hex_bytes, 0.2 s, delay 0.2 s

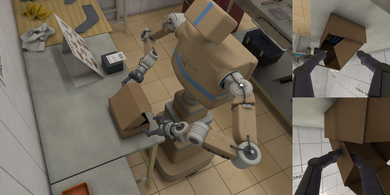R -74 1082 852, -56 23 -79, 81 -1 -58, 0, tips 0 -5 144, 0 8 147. L 66 1040 614, -57 64 52, -62 8 -78, 67, tips 0 42 146, 0 -41 147. Base. Camera 1189, 4 80 60, 100 -5 0

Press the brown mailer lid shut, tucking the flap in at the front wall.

800800800800800800FF380080080080080080076B80E7EA9B086E88476B800800800800800800800800800
